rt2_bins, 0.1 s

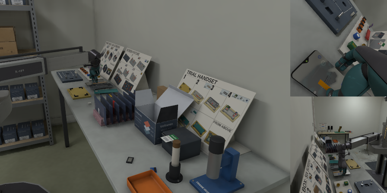R 551 688 829, 18 -6 -98, -33 94 -12, 53, tips 15 13 122, 24 81 123, 6 81 123, -9 31 79, -18 32 71. Base. Camera 645 -1088 1345, 16 92 -35, 99 -16 2

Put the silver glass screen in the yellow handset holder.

0 128 128 129 129 130 127 62 128 126 128 128 131 128 128 131 128 128 128 128 128 128 128 128 128 128
